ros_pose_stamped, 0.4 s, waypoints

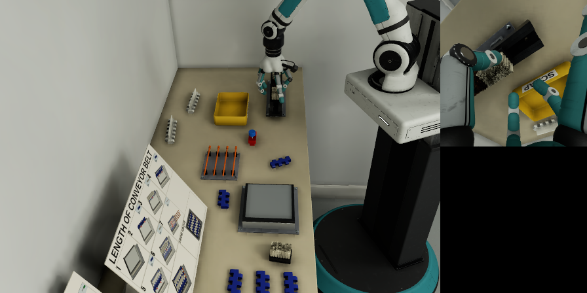R 331 -344 116, 1 1 -100, 91 -41 0, 62, tips 0 -39 146, 112 -36 130, 23 32 147, -23 31 147, -111 -36 131. Base. Camera 942 1064 1056, -20 -75 -62, -95 31 -6
pose: {position: {x: 0.3307, y: -0.3440, z: 0.1156}, orientation: {x: -0.841, y: -0.541, z: -0.006, w: 0.001}}
gripper: {position: 0.0617}
thumb: {thumb_x: 0.0000, thumb_y: -0.0388, thumb_z: 0.1463}
index: {index_x: 0.1116, index_y: -0.0363, index_z: 0.1303}
middle: {middle_x: 0.0228, middle_y: 0.0316, middle_z: 0.1466}
ring: {ring_x: -0.0228, ring_y: 0.0314, ring_z: 0.1465}
little: {little_x: -0.1110, little_y: -0.0363, little_z: 0.1309}
base: {forward: 0.0000, left: 0.0000, turn_left: 0.000}

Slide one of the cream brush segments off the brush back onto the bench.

pose: {position: {x: 0.3096, y: -0.3658, z: 0.0820}, orientation: {x: -0.841, y: -0.541, z: -0.002, w: 0.000}}
gripper: {position: 0.0619}
thumb: {thumb_x: 0.0000, thumb_y: -0.0383, thumb_z: 0.1463}
index: {index_x: 0.1138, index_y: -0.0371, index_z: 0.1281}
middle: {middle_x: 0.0222, middle_y: 0.0311, middle_z: 0.1466}
ring: {ring_x: -0.0228, ring_y: 0.0310, ring_z: 0.1468}
little: {little_x: -0.1133, little_y: -0.0368, little_z: 0.1283}
base: {forward: -0.0001, left: 0.0001, turn_left: 0.000}
